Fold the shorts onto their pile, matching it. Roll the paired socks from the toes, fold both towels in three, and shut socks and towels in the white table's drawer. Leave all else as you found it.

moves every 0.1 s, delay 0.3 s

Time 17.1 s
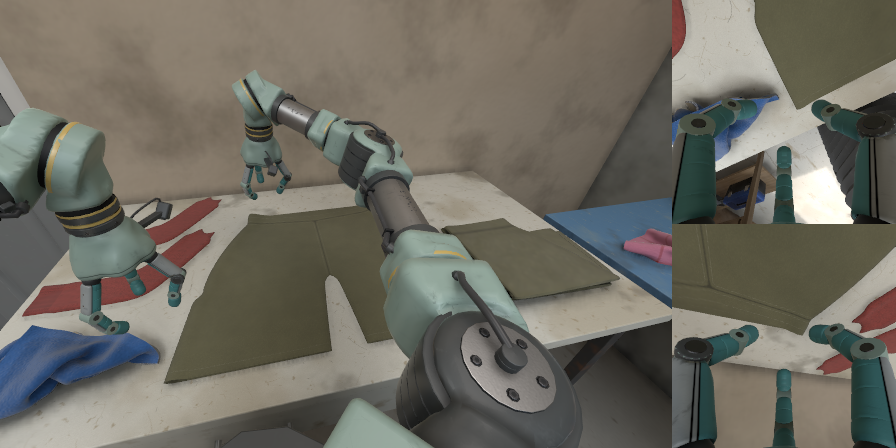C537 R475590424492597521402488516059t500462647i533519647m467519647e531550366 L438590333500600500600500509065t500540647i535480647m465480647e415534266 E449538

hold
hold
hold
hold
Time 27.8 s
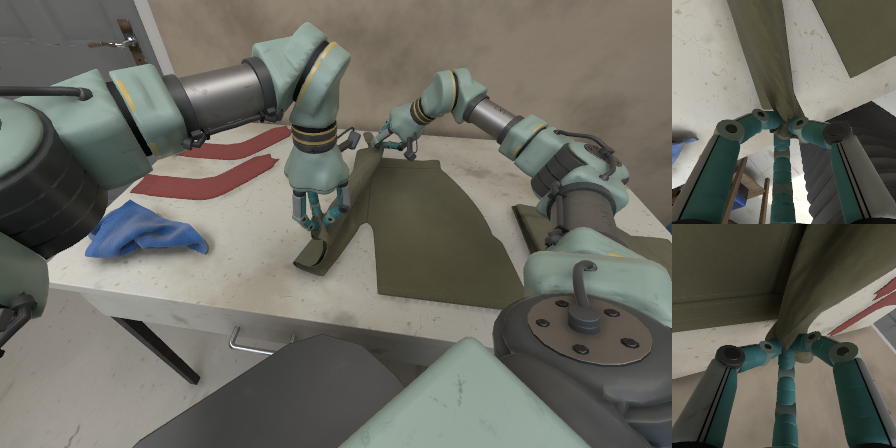C545 R533603431455574549425438524003t500491646i515507646m499504646e595569340 L494590341500600500599501483004t500509646i511496646m493493646e444534292 E465545

hold
hold
R497499500
hold
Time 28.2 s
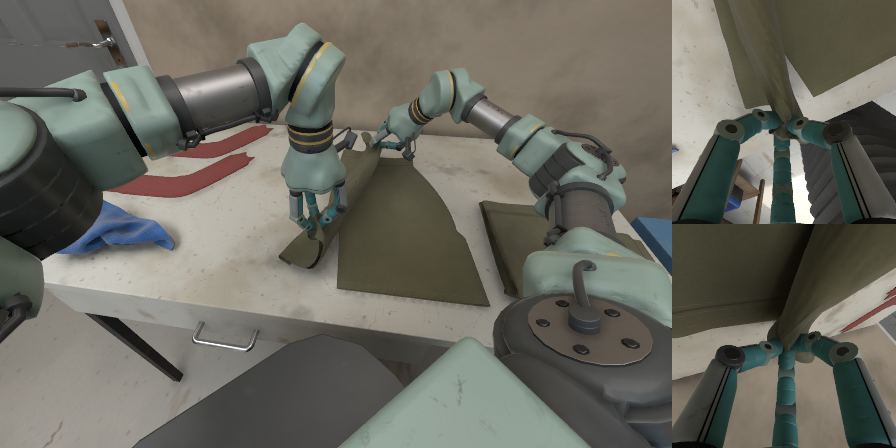C545 R532603431455574549425438524003t500491646i515507646m499504646e591569341 L493590341499600500599501483004t500509646i511496646m493493646e439534292 E465545

hold
hold
hold
hold
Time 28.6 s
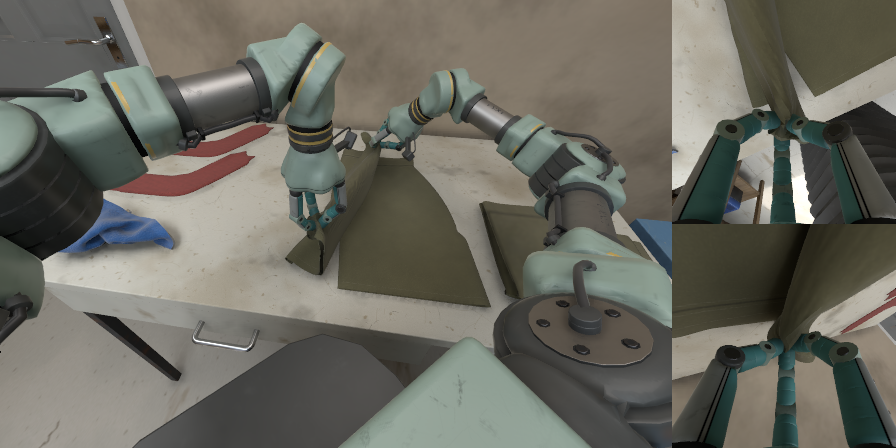C545 R533603431455575549425439524003t500491646i515507646m499504646e594569340 L494590341500600500599500483004t500509646i511496646m493493646e443534292 E465545

R499498499
L500499498
R501498498
hold
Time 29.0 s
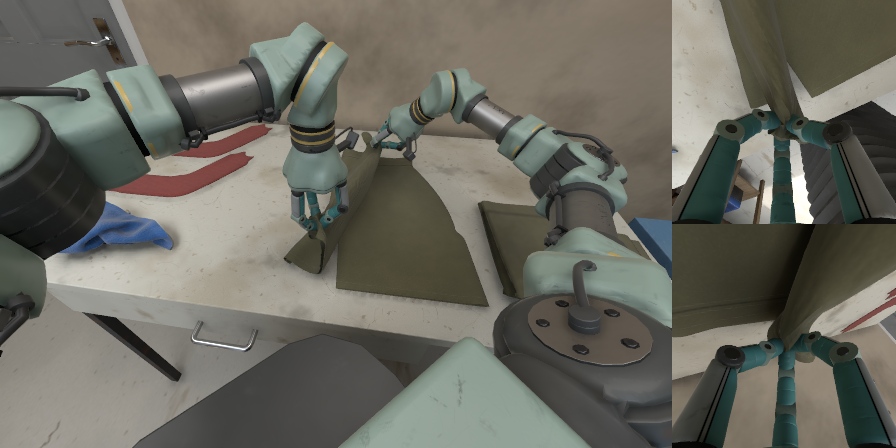C545 R533603431455574549425439524003t500491646i515507646m499504646e593569340 L494590341500600500599500483004t500509646i511496646m493493646e442534292 E465545

R499498498 L499498498
R497498499 L497498498 B499499499
R494498499 L495498498 B498498498
R492498499 L494498498 B497496498
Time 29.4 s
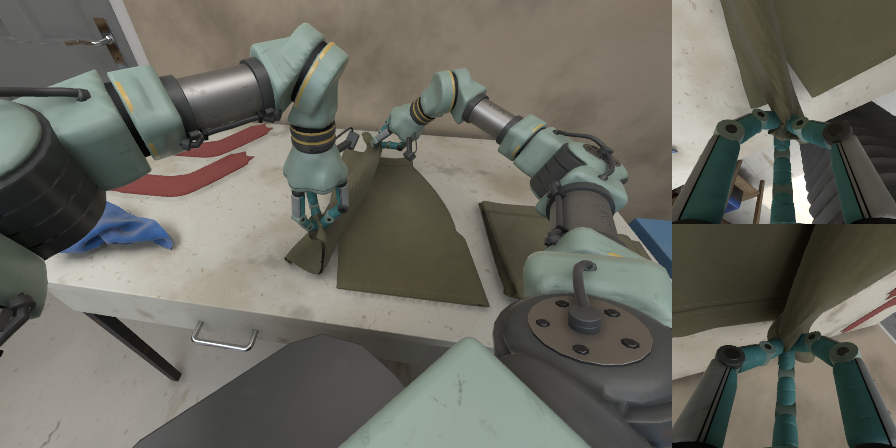C545 R533603431455574549425438524003t500491646i515507646m499504646e594569340 L494590341500600500599500483004t500508646i511496646m493493646e442534292 E465545

R491498499 L492498498 B497495498
R488498500500499500500 L490499499500499500500 B496495498
R485498500 L487499499 B495494497
R481497500 L484499498 B495493496
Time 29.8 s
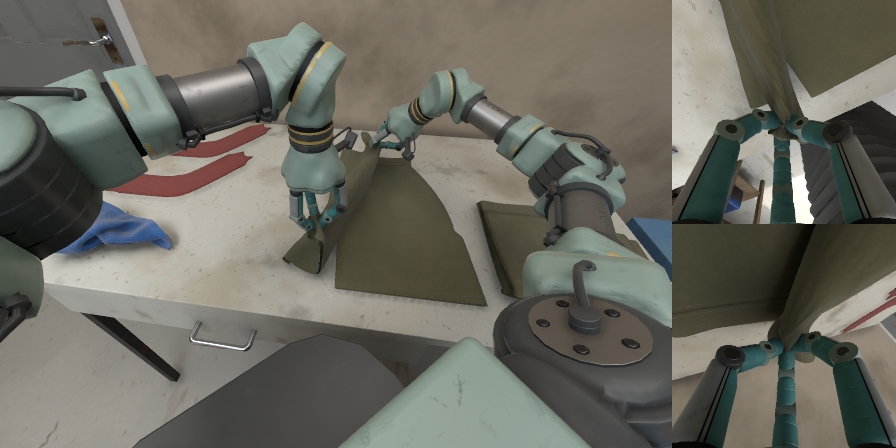C545 R532603431455574549425439524003t500491646i515507646m499504646e593569341 L493590341500600500599500483004t500508646i511496646m493493646e442534292 E465545

R480497499501499500500 L483498497500499500500 B494492495
R479499500 L482499498 B494491495
R477499500500499500500 L480499498500499500500 B493490495
R475498500500498500500 L479499498500499500500 B492490495
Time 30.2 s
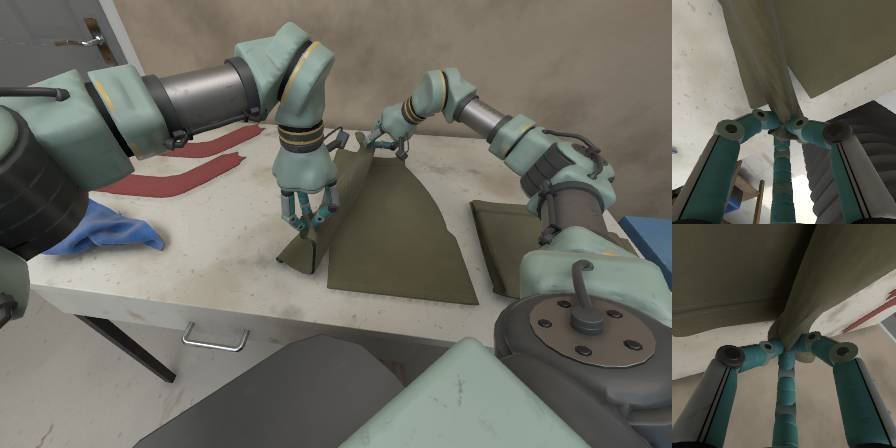C545 R527603431455574549425439524003t500491646i515507646m499504646e590570343 L489590341500600500599500484004t500508646i511496646m493493646e438534291 E465545

R472498500 L477499498500498500500 B491490494
R470497499 L475498497 B491489494
R469497500500499500500 L474498497500498500500 B491488494
R468498501500498500500 L473498498 B491487493
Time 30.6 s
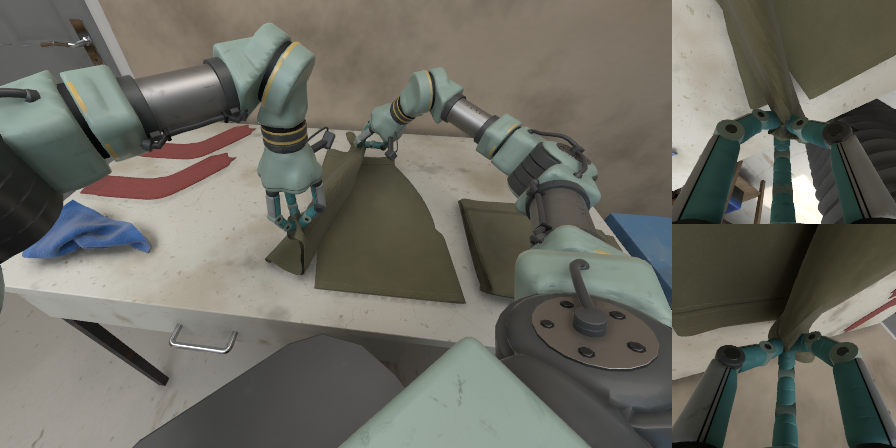C545 R520603431454575548424439523003t500491646i515507646m499504646e586571345 L483590341500600500599500485004t500508646i511496646m493493646e433533290 E465545

R467498500 L472498498500498500500 B490487493
R466499500501498500500 L471498497 B490487493
R464498498501498500500 L470498496500498500500 B490486493
R463497499 L469498496500498500500 B489486492
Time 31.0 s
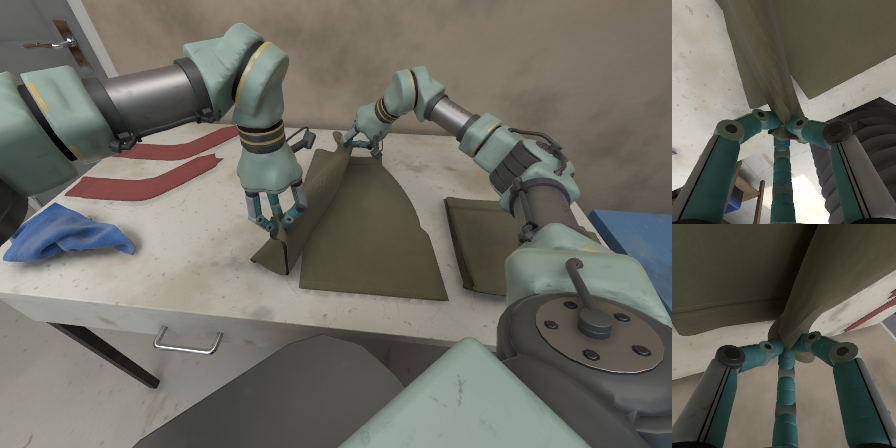C545 R510603432453575547424439521003t500491646i515507646m499504646e579572348 L475590341500600500599500487004t500508646i511496646m493493646e427533288 E465545

R463498500500498500500 L469499497 B489486492
R463498499 L469499496500498501500 B489486492
R462497498500498500500 L469499496 B489485492
R462498498500498500500 L468499496500498500500 B489485493
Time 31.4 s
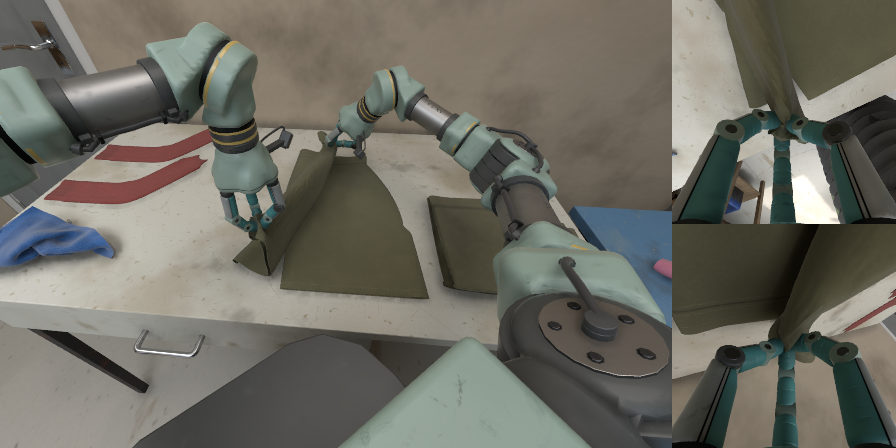C545 R499603432452574547424439520003t500491646i515507646m499504646e572572351 L466590340500600500599500489004t500508646i511496646m493493646e421533286 E465545

R463498498 L469498496500498500500 B489486493
R463498499501498500500 L469498496500498500500 B489486493
R463498498 L469498495500498500500e482505491 B490486492
R465498498501498500500 L470498495500498500500 B490486493
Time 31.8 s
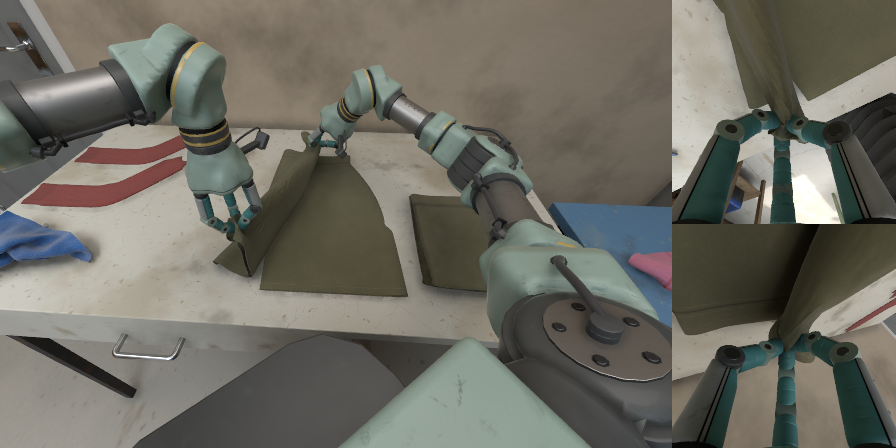C545 R488603433451575545423439518003t500491646i515507646m499504646e562572353 L456590340500600500600500491004t500508646i511496646m493493646e414532283 E465545

R466498498500498500500 L471499496500498500500 B490487493
R466497497 L472499496 B490488493
R468497497 L473499495500498500500 B491488493
R468498497500499500500 L474499495 B491488494
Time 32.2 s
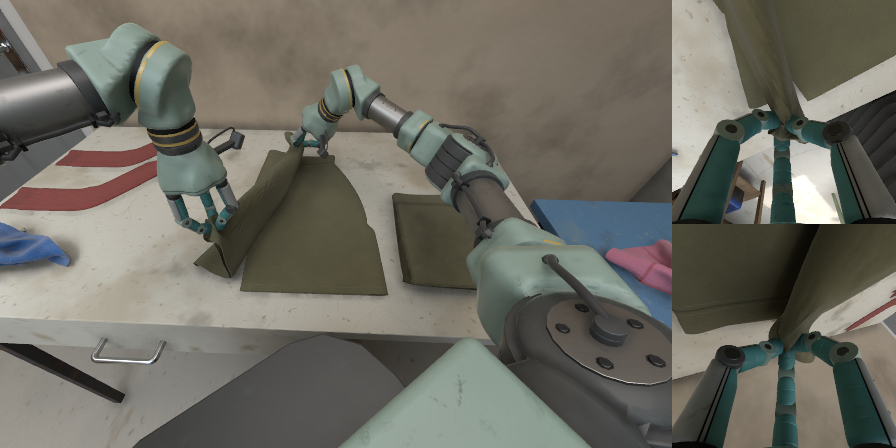C545 R478603433450574545423439517003t500491646i515507646m499504646e554572355 L448590339500600500600500493004t500508646i511496646m493493646e409533280 E465545

R470498497501498500500 L475499495500498500500 B491489494
R472498497 L477499496 B492490494
R474497497 L478498495 B493490495
R476498497500499500500 L480498496501499500500 B493491495
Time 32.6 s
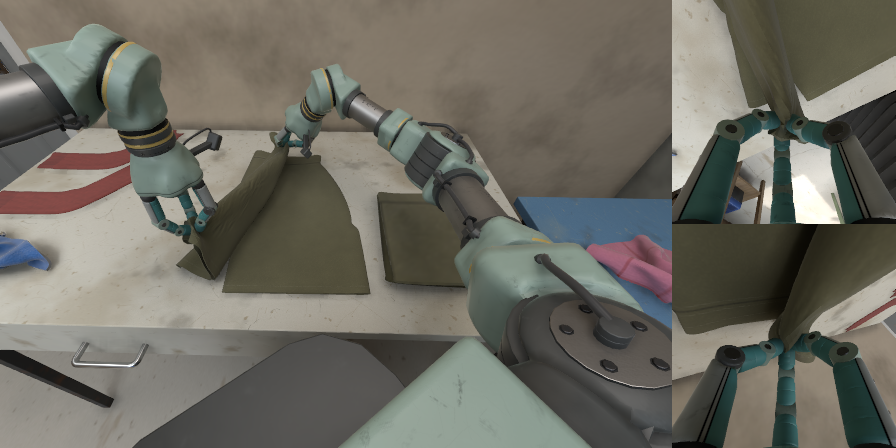C545 R467603432450575543423439516003t500491646i515507646m499504646e544571355 L439590338500600500600500495004t500508646i511496646m493493646e404533277 E465545

R478499498500499500500 L481498496 B494492496
R481498497 L483498496500499500500 B495493496
R482497496 L485498496500499500500 B495493497
R485498497500499500500 L486499497 B495494497
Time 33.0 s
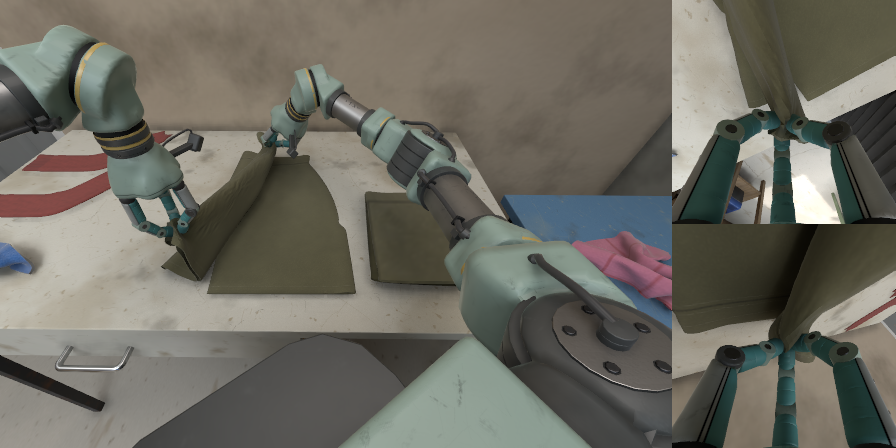C545 R459603432449575543422439514003t500491646i515507646m499504646e536571355 L432590337500600500600500496004t500508646i511496646m493493646e400533274 E465545

R487498497 L490499496 B496495497
R490498498 L491499497 B498497498
R491498498 L493499497500499500500 B498498499
R494498498 L494499498
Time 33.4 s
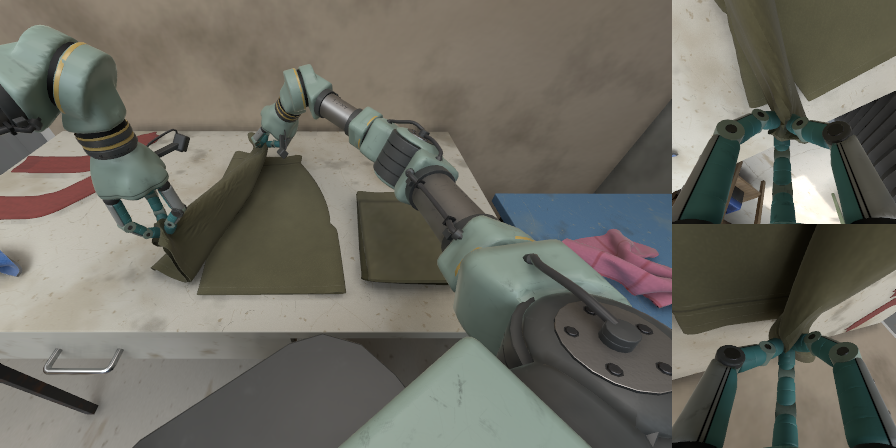C545 R454603432448574542422439513003t500491646i515507646m499504646e532570355 L428590337500600500600500497004t500508646i511496646m493493646e398533273 E465545

B499499499
hold
R500498498
hold
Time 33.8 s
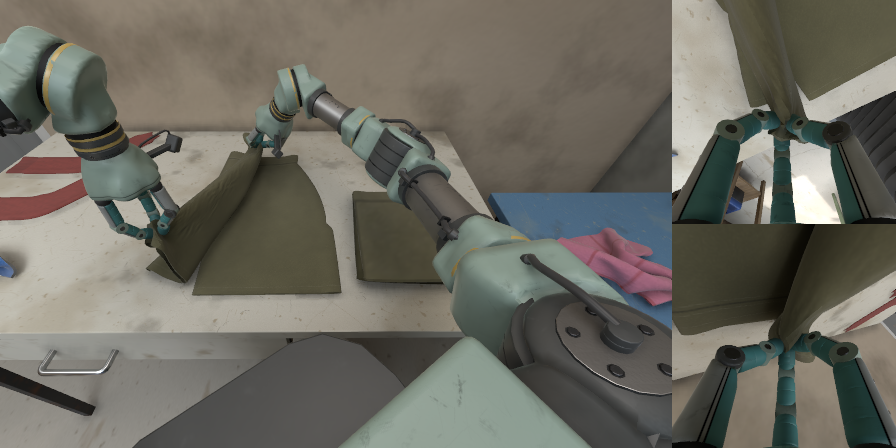C545 R451603432448574542422439513003t500491646i515507646m499504646e529569355 L426590337500600500600500498004t500508646i511496646m493493646e397533272 E465545

hold
hold
hold
hold
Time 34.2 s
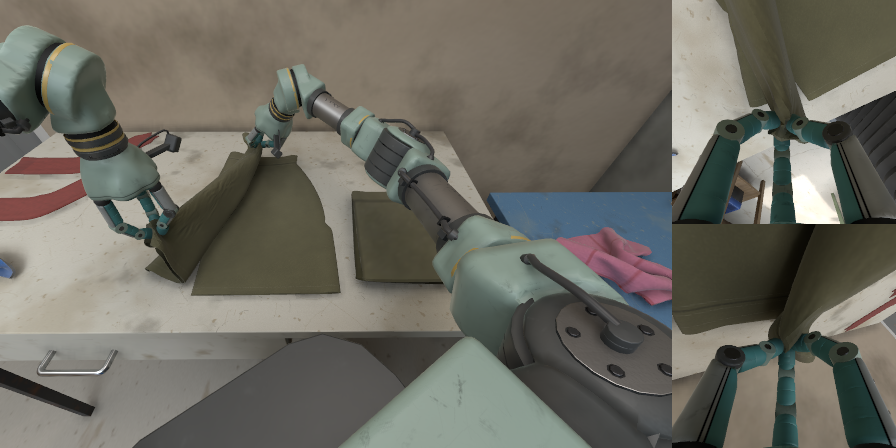C545 R451603432448574542422438513003t500491646i515507646m499504646e528569355 L426590337500600500600500498004t500508646i511496646m493493646e397533272 E465545

L504494498
L508490498
L514485498
L518482498
L522481498
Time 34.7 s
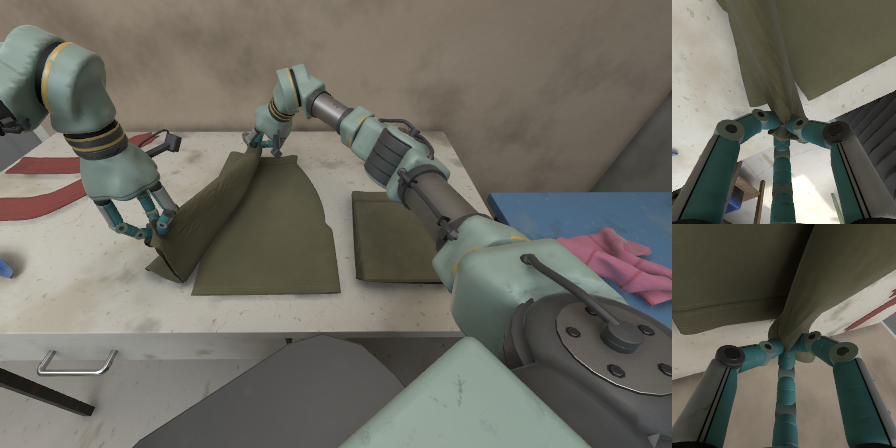C545 R451603432448574542422438513003t500491646i515507646m499504646e529569355 L426589337500600500600500498004t500508646i511496646m493493646e397532272 E465545

L525480498
L527481498
L529482498
R500498499 L529486498
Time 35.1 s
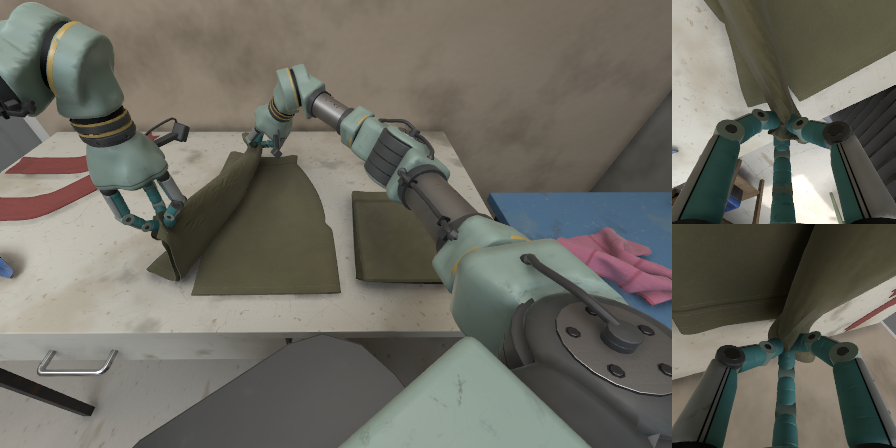C545 R451603432448574542422438513003t500491646i515507646m499504646e529569355 L432584337500600500600500498004t500508646i511496646m493493646e401529273 E465545

L529489498
R501498499 L529494498
L530499497
R502500498 L531504497
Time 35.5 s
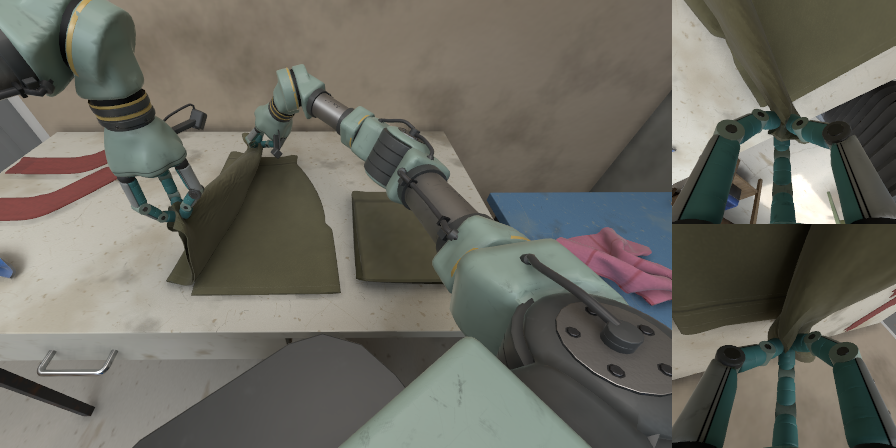C545 R451603432448574542422438513003t500491646i515507646m499504646e528569355 L440580337500600500600500498004t500508646i511496646m493493646e404526275 E465545

R503501499 L533508497
R503501499 L534511497
R504501499 L535514497
R504502499 L535516497
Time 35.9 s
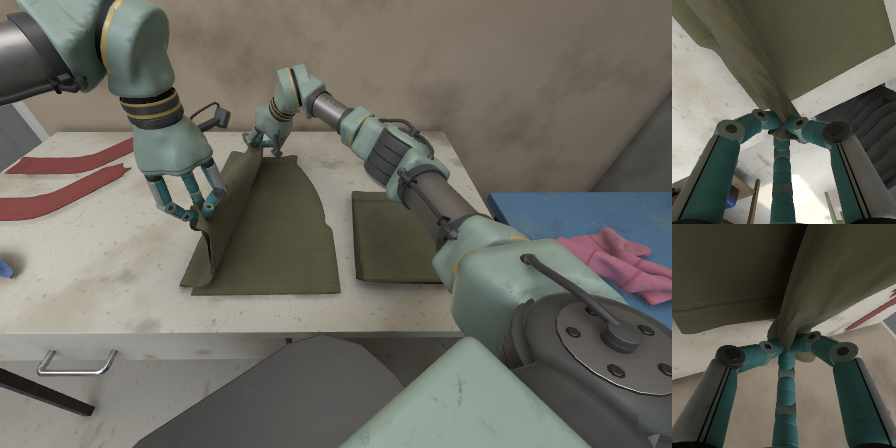C545 R451603432448574542422438513003t500491646i515507646m499504646e529569355 L451580336500600500600500498004t500508646i511496646m493493646e410526279 E465545

R504502499 L534518497
R504503499 L533519497
R504503499 L531520497
R504503498 L528519498
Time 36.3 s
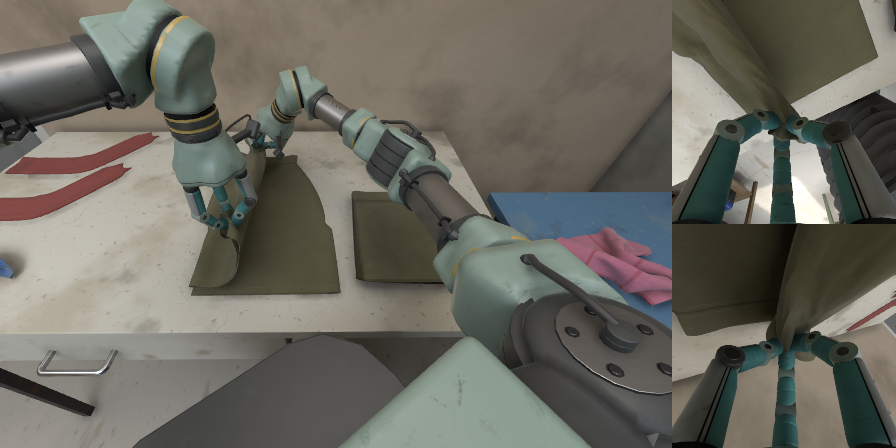C545 R452604432448574542422438513003t500491646i515507646m499504646e529570355 L461586336500600500600500498004t500508646i511496646m493493646e415529282 E465545

R504503498 L526519497e515520512
R503503498t500521485i468487477 L522519498
R503504498 L520519498
R503504499m527481471 L518520498
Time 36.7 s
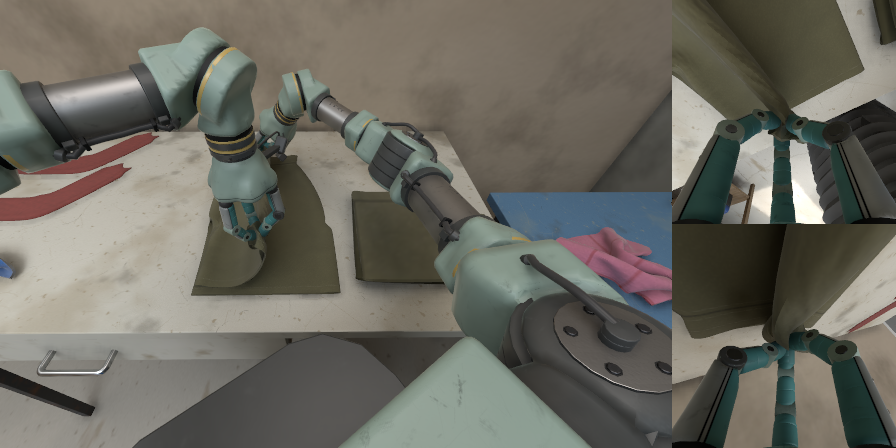C545 R453606432448574542422438513000t500495644i515503645m501503645e531571355 L470592336500600500600500498004t500508646i511496646m493493646e420534286 E465545

R503505499500499501500 L517522498
R503505499499499501500 L516523498
R503506499499499501500 L515524498
R503506499499499501500 L514523498500499500500
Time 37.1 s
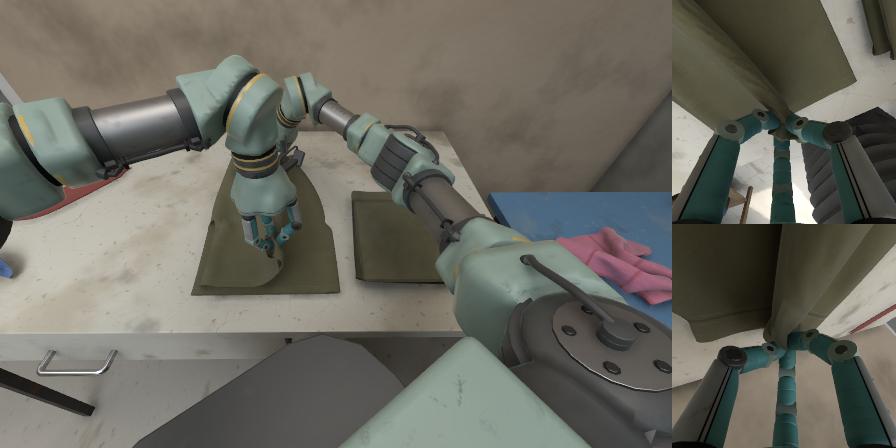C545 R454608432448574542422438513000t500495644i515503644m501504645e531572355 L476598336500600500600500498004t500508646i511496646m493493646e424539289 E465545

R502506498 L513523498
R502505498499499501500 L511521498
R502505498 L510519498
R502503499 L508515498
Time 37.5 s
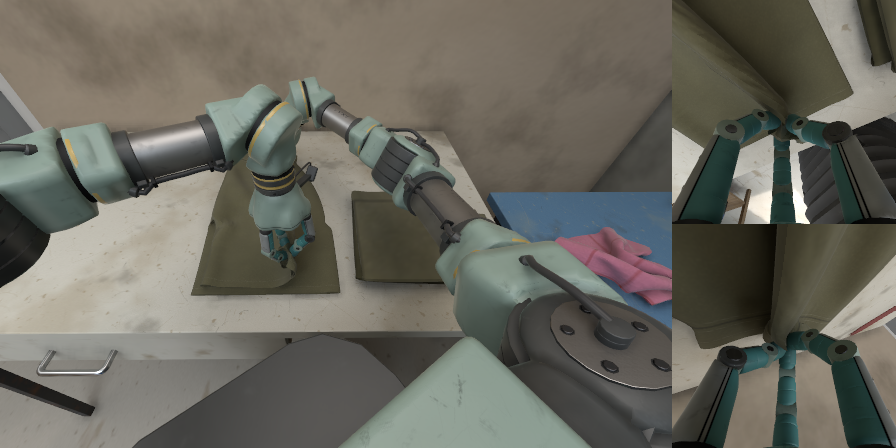C545 R455610432447574540423438513001t500495644i515503644m501504645e532573355 L481606336500600500600500499004t500508646i511496646m493493646e427544291 E465545

R502503499500499500500 L505512498
hold
L501503497
hold
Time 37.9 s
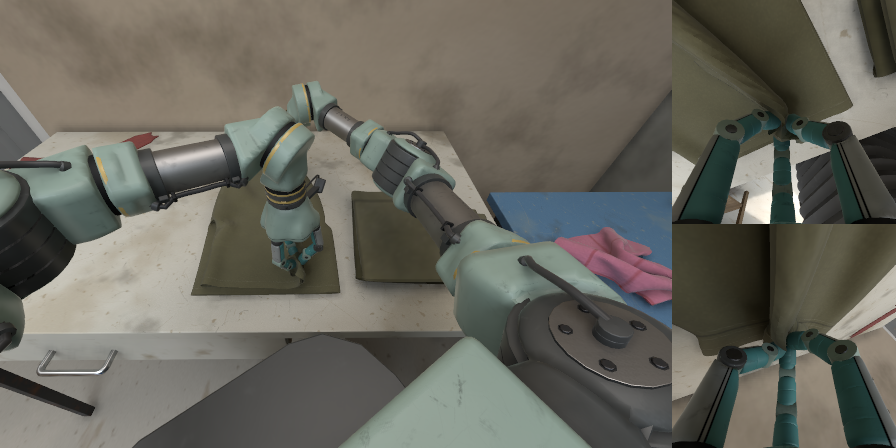C545 R455612432446574539423437513001t500495644i515502644m501504645e532574354 L483611336500600500600500500004t500508646i511496646m493493646e428547291 E465545

hold
hold
hold
hold
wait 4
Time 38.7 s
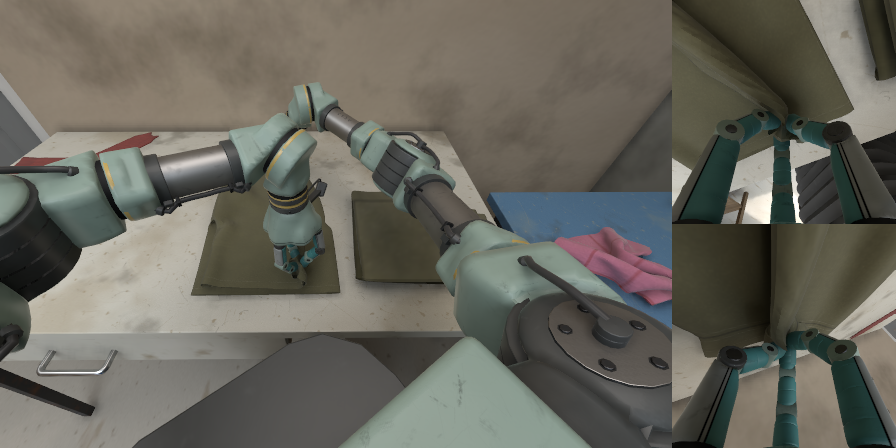C545 R456612432446575539423437512001t500495644i516501644m501504645e532575354 L484613336500600500600500500004t500508646i511496646m493493646e429548292 E465545

hold
L500499498
hold
hold
hold
hold
hold
hold
hold
hold
Ri468489478
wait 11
Rt500520486
hold
hold
hold
Ri468491479m526481472 Lt500475483m529520473
Rt500510492i476496487m516487483 L499499498t500484490i478511484m520515483
Rt500492500i493506498m494500497 L498499498t500504498i497500496m500503496
R500497498t500482502i506513502m477510501 L497499498t500518501i511491501m485494501
Rt500478504i509515503m474511502 Lt500520501i514490501m482492501
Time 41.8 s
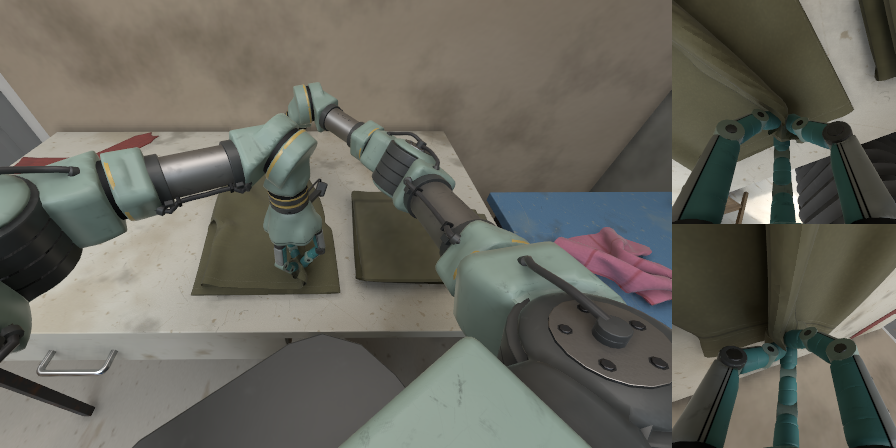C545 R456612432446574539423437512001t500495643i516500644m502505645e532574354 L484613336500600500600500500005t500509646i511496646m493493646e429548292 E465545

Rt500480503i511514503m476510502 L497498498t500518501i515490502m483491502
Rt500492501i506505501m489503501 Lt500506500i508495501m492496501
R500497497i502501500m497500501 Lt500499500i502499500m498499500
R501496498t500502500i499498500m502499501 L501498499i499501500
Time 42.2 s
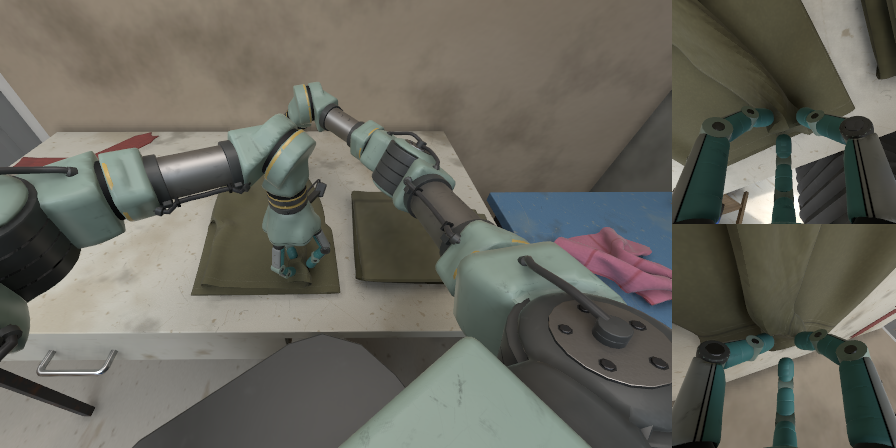C545 R456612433446574539423437512037t500473646i523514646m478514646e532574354 L483613335500600500600500499039t500529646i523487646m477487646e428548292 E465545

R504496498 L504497499m501501500
R508495498 L508496498
R512494498 L511495498
R516494498 L514493498
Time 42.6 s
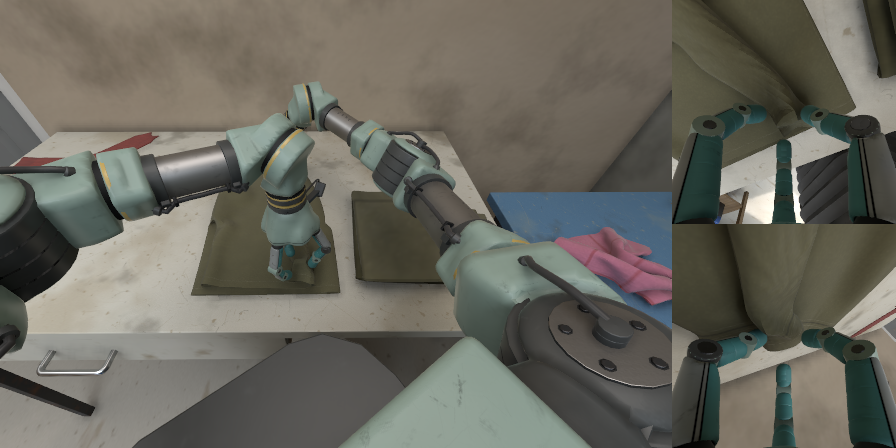C545 R456612433446574539423437512040t500472646i524514647m475514647e532574354 L483612335500600500600500499041t500528646i525486646m475486647e429548292 E465545

R517493498 L515492499
R517493497 L513491499
R516491497 L511490499
R514489496 L508487498
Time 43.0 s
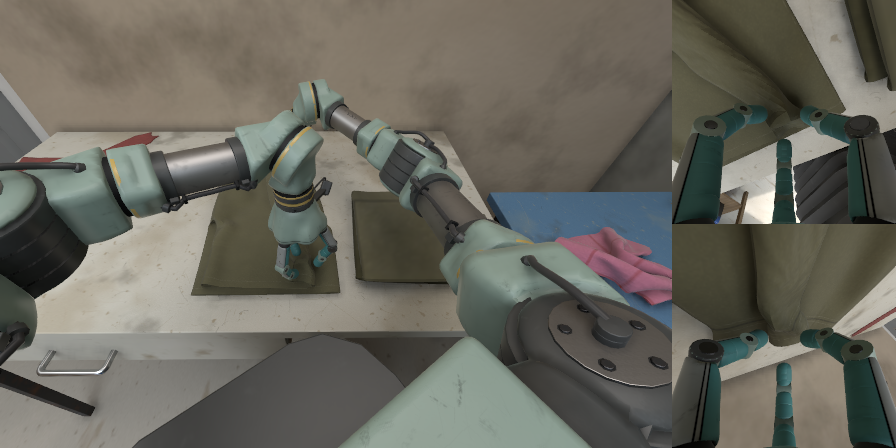C545 R460610433446574539423437512039t500472646i524514647m476514647e537574355 L487611335500600500600500499040t500528646i525486646m476486647e432547292 E465545

R513486495 L505484498
R513483493 L503480498
R513479491 L503476498
R512476488 L502473499
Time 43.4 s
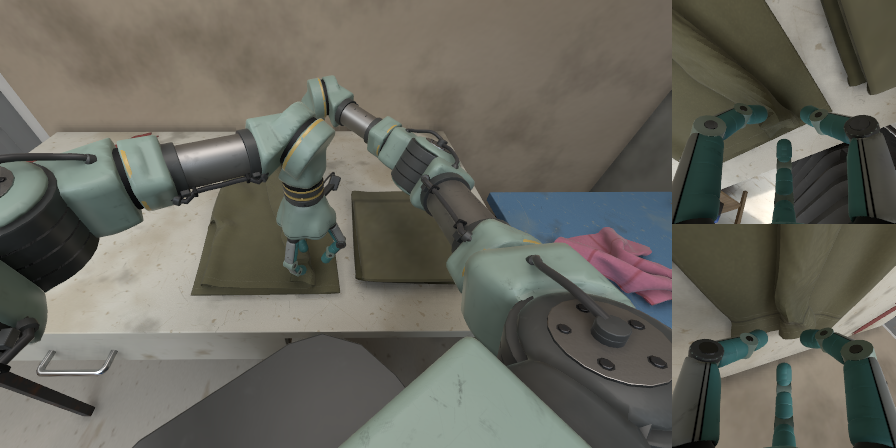C545 R464608432446574539423437512039t500472646i524514647m476514647e542574355 L490608335500600500600500499040t500528646i525486646m476486647e434545293 E465545

R512474487 L502471499
R510474486 L501471499
R510475487 L501472498
R507478488 L501476498e504488498
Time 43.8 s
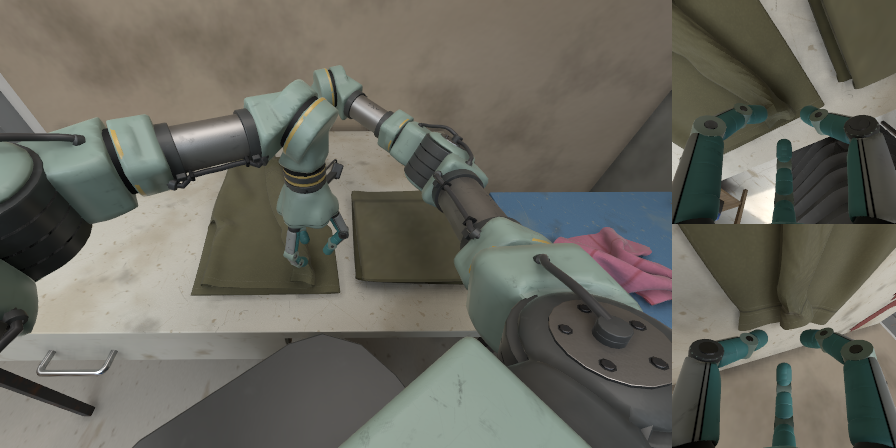C545 R468602429446574539423437512039t500472646i524514647m476514647e548572355 L491601335500600500600500499040t500528646i525486646m476486647e435540292 E465545

R506482490 L501480498e504493499
hold
R502493495 L500492499
hold
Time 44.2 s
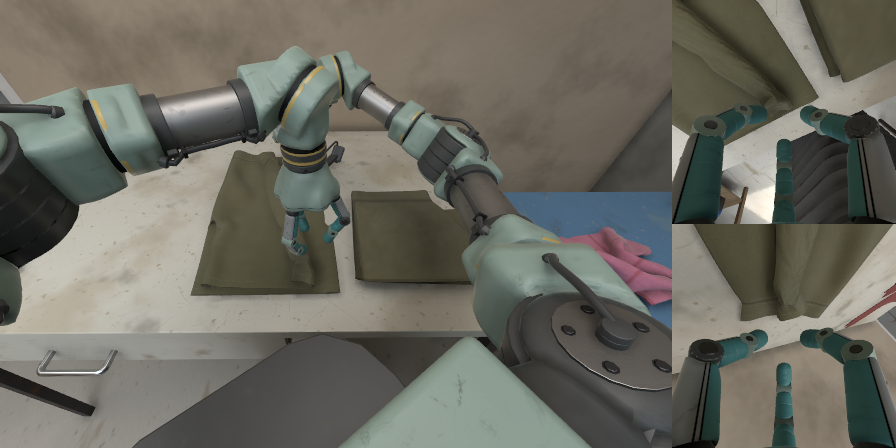C545 R471595426446574539423437512039t500472646i524514647m476514647e552569356 L491593335500600500600500499040t500528646i525486646m476486647e436535291 E465545

hold
hold
R494498499t500496500i504502500m496502500 L496500501501499498500t500505500i504498500m496498500
R488498499t500487500i511506500m489506500 L492501504501497497500t500513500i511494500m489493500
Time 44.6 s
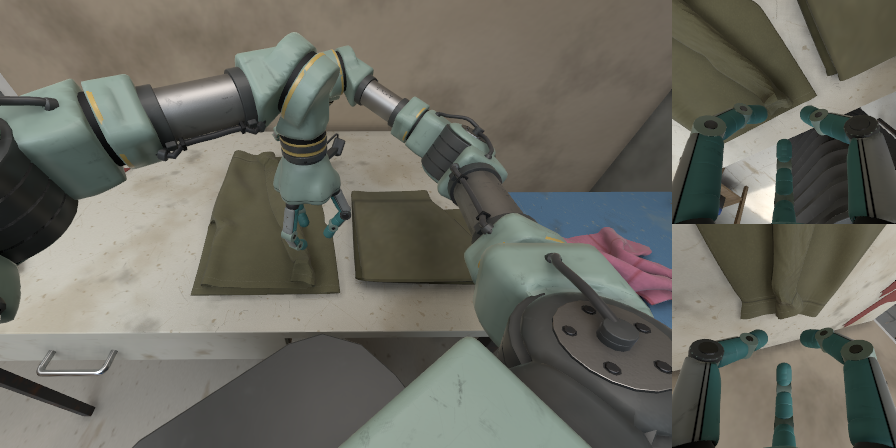C545 R471594425446574539423437512039t500472646i524514647m476514647e553569355 L491591336500600500600500499040t500528646i525486646m476486647e436535291 E465545

R481499499t500480500i518510500m482510500 L488502508501496495500t500520500i517490500m482490500
R476499499501500500500t500475500i522513500m478513500 L485502510501495494500t500524500i522487500m478487500
R473499499t500477500i521512500m479512500 L484503512501495493500t500526500i524486500m477486500
R471499499 L483504513501495493500t500523500i521488500m480488500
R469500498501500501500 L482506515501494492500m487492499
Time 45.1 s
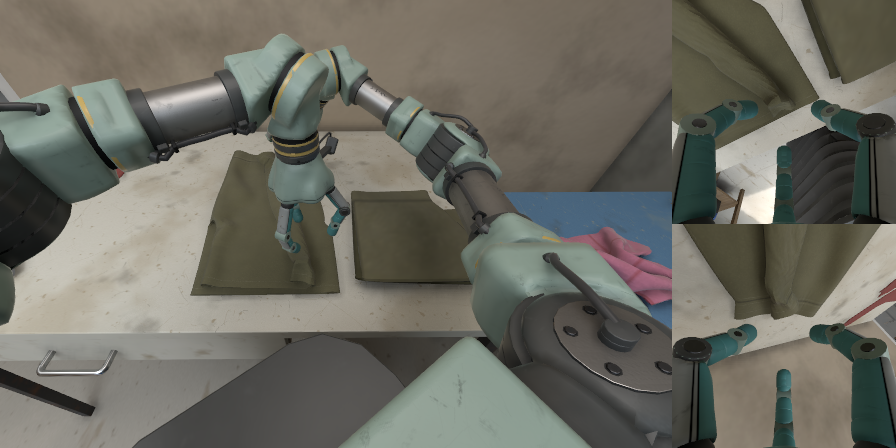C545 R467594426446574539423437512077t500452647i540523647m460523647e549568356 L489592338504600501600496503078t500548647i540477647m459477647e433537291 E465545

R468500498502501501500 L481506516501494492500
R467501498 L480508516501493491500
R466500499502501500500 L480508516502493491500
R466501498 L480509516502493491500
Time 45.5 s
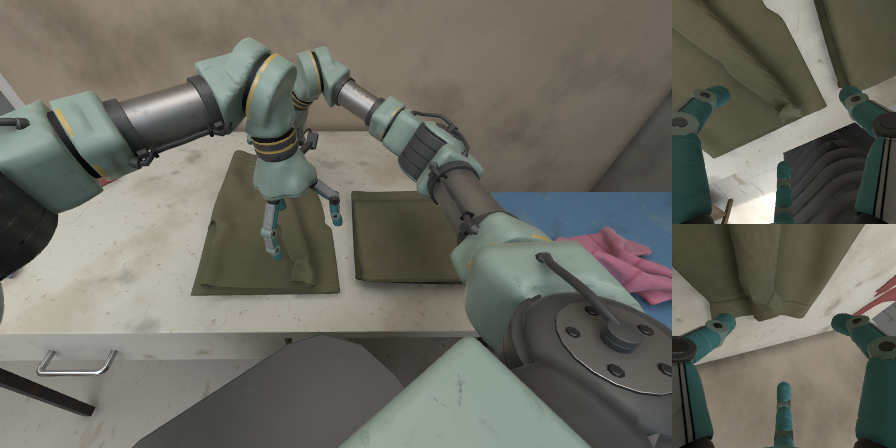C545 R459594426445574539423437512108t500438647i553531647m446531647e543568356 L484594342511599502599489508123t500570647i560466647m441465647e429539291 E465545

R467501498502500500500 L481509516502494491500
R468502498 L482509515501494492500
R470502499 L483509514501494492500
R473502499 L484510513501494493500
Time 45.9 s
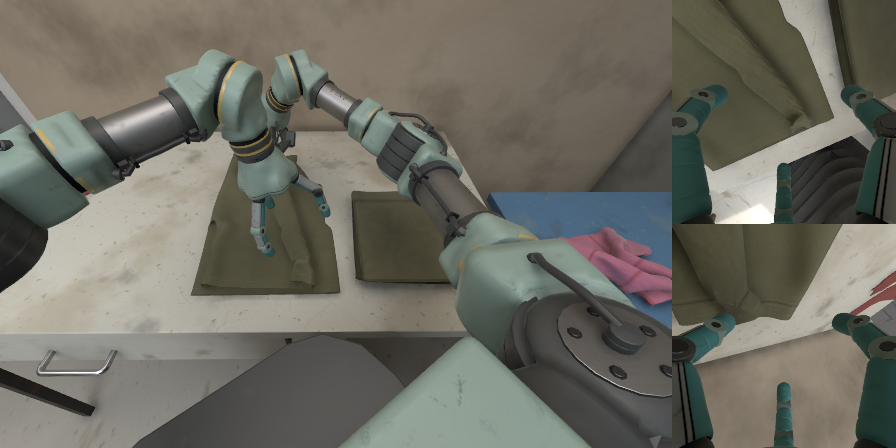C545 R447595426445573541424437511108t500437647i554531647m446531647e531567355 L478597348521598504596478515125t500571647i561465647m439465646e423546290 E465545

R475502499501501500500 L485510512502495494500
R478502498 L488511510501496495500
R482502497 L489510508501497495500
R487502498501500500500 L492511505501497496500
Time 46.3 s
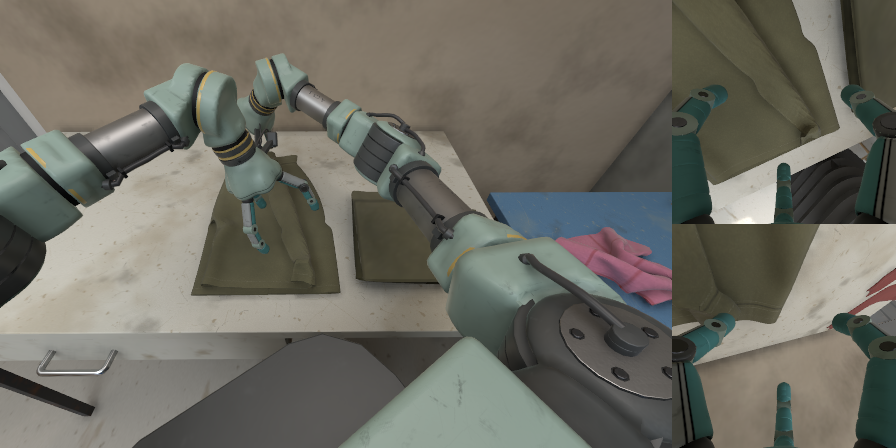C545 R439596426445573542424436511108t500437647i554531647m446531647e522566354 L473600353529596507593471521125t500571647i561465647m439465646e420551289 E465545

R491503498 L494511503
R495505498 L497512501
R498508497 L500513500
R501512497 L501515499
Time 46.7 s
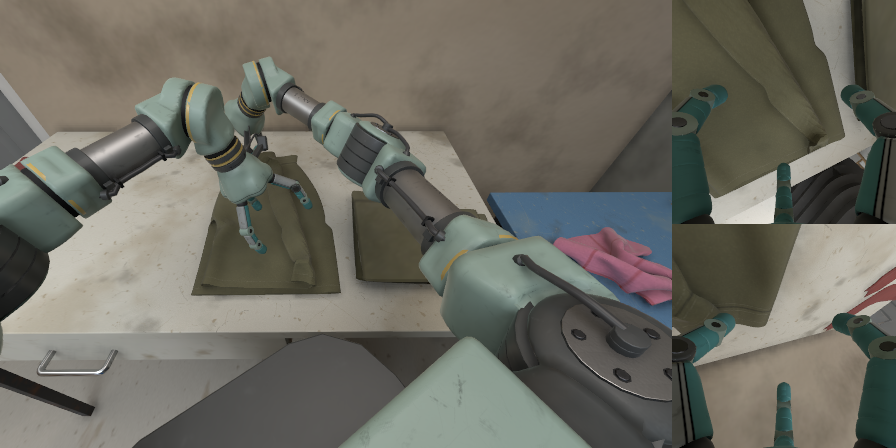C545 R434598427446572542424436511108t500437647i554531647m446531647e516566352 L471604356533594508591466524125t500571647i561465647m439465646e419555288 E465545

R502515497 L503516499
R502516498 L504517498
R502516498 L505517498
R503514498 L505514498
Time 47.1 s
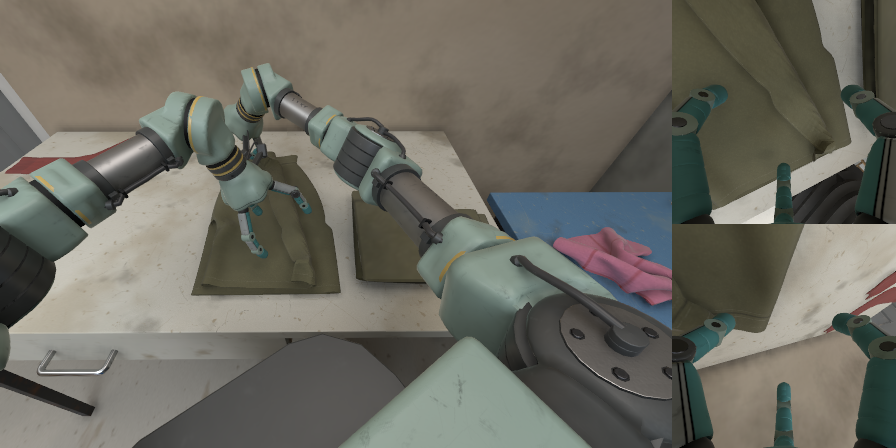C545 R433601426445572542424436510108t500437647i554531647m446531647e515568352 L471609356533594509591466524125t500571647i561465647m439465646e419558289 E465545

R504511497 L506510498
R507506498 L508506498
R510503498 L511503498
R514501498 L515501498
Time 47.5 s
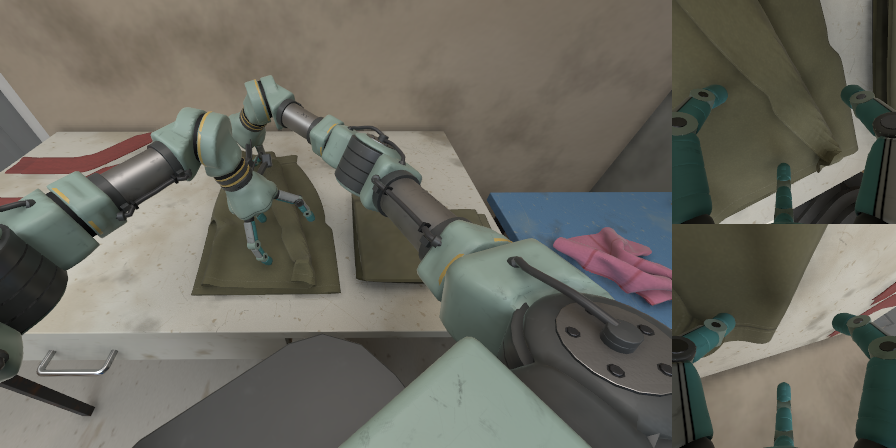C545 R434606427445572542424436510108t500437647i554531647m446531647e516571352 L472614356533594509591466524125t500571647i561465647m439465646e420561289 E465545

R518500497 L518499498
R521499498 L520499498
R522499497 L521498498
R522499498 L520499498500500499500
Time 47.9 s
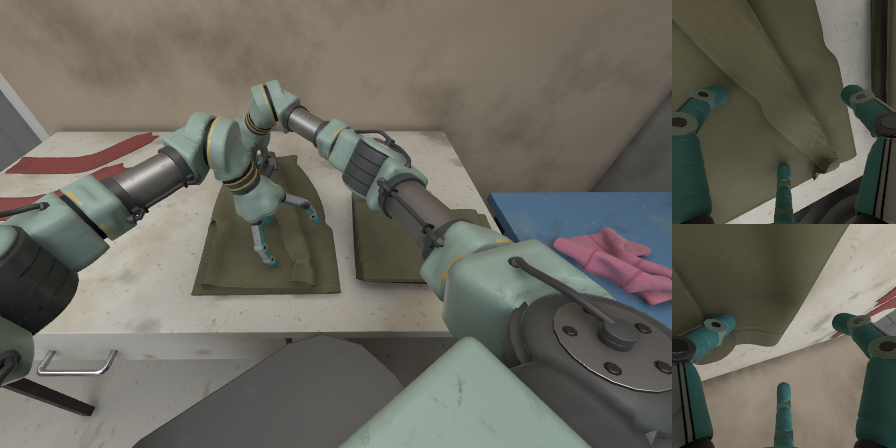C545 R438608427445572543424436510108t500437647i554531647m446531647e521573353 L476615356533594509591466524125t500571647i561465647m439465646e422562290 E465545

R521500497 L520498497
R520499498499500499500 L520498497501500497500e511510503
R520499498499500498500 L521498497501500496500e510511502
R520499499498500497500 L522498497502500495500
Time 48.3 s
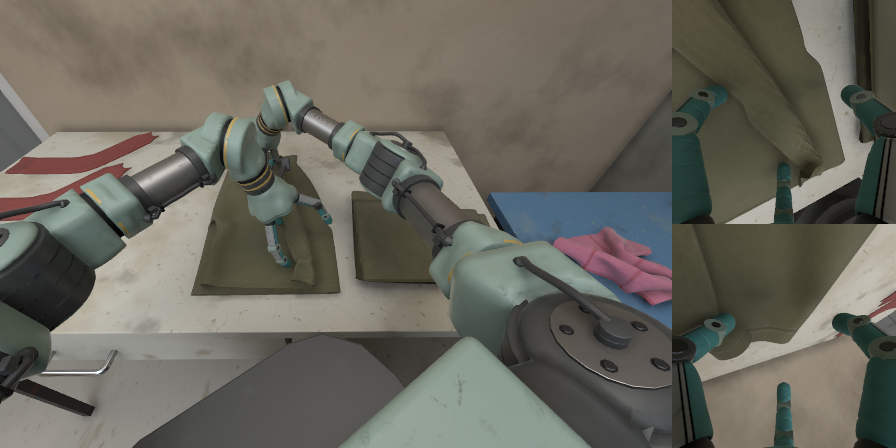C545 R444608426445572543424436510108t500437647i554531647m446531647e528575354 L483615356533594509591466524125t500571647i561465647m439465646e425562291 E465545

R521500498497500496500 L522498497502500494500
R521500498497500496500 L522498497502500494500
R521499498496500495500 L521498497502500493500
R521499498496500495500 L521498497502500493500
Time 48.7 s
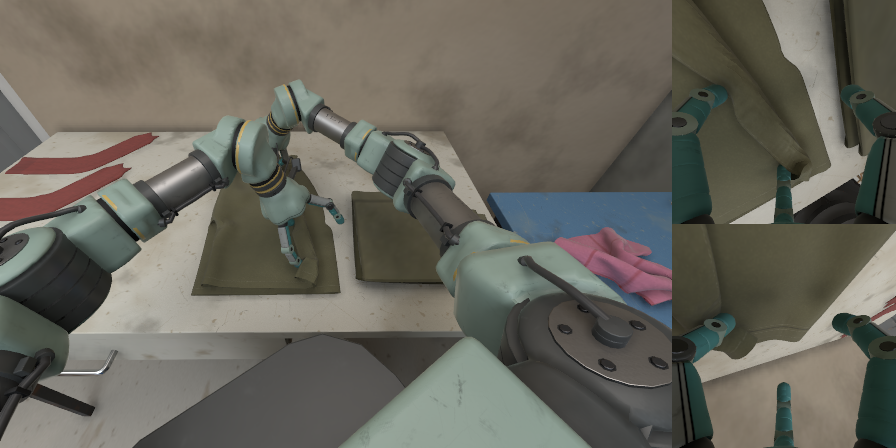C545 R450609426447574541422438511108t500437647i554531647m446531647e533575354 L489615356537592510589461524125t500571647i561465647m439465646e428565291 E465545

R521499499496500495500 L520497497502500492500
R521499499497500495500 L518497497502500492500
R520499499497500496500 L517497497502500493500
R519499498497500496500 L515497497502500494500
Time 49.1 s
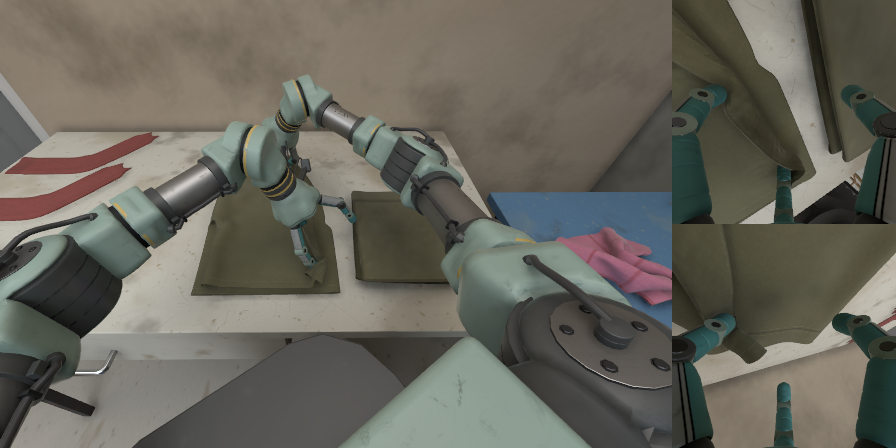C545 R456609426451578539420442514108t500437647i554531647m446531647e536573355 L495614355543590511587456523126t500571647i561465647m439465646e428567291 E465545

R519499498497500497500 L512496497502500495500
R519499498498500497500 L509496497501500496500
R518498498 L506495498501500497500
R518495498 L503492498501500498500
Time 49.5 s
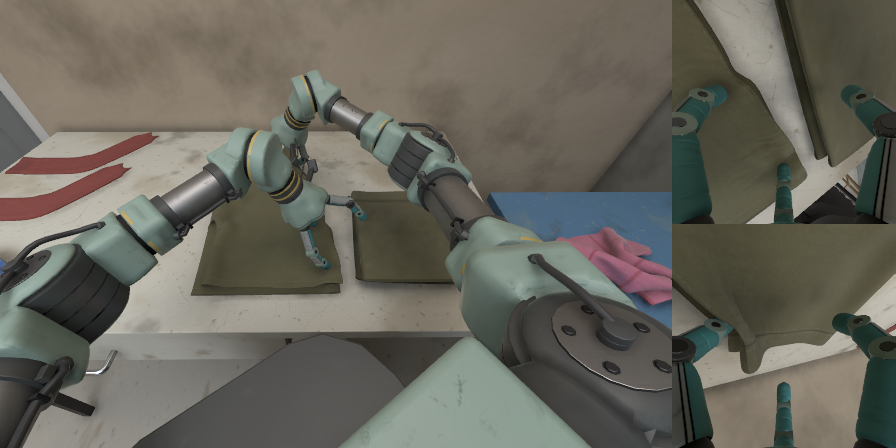C545 R463609426455582536417447516108t500437647i554531647m446531647e539571356 L501614355550586513583448522126t500571647i561465647m439464646e429571291 E465545

R518491497 L500488498
R518485495 L497482498
R518479494 L494476498
R518473492 L493470498
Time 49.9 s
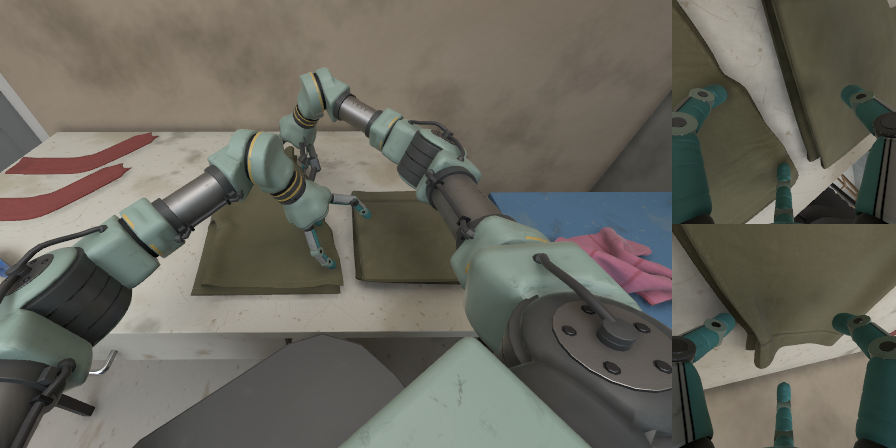C545 R469609426456583535416448516108t500437647i554531647m446531647e544571356 L503612355552584514581446521126t500571647i561465647m439464646e429571291 E465545

R518470492 L492467498
R516469492 L491465498
R514471492 L491467498
R511474493 L492471498
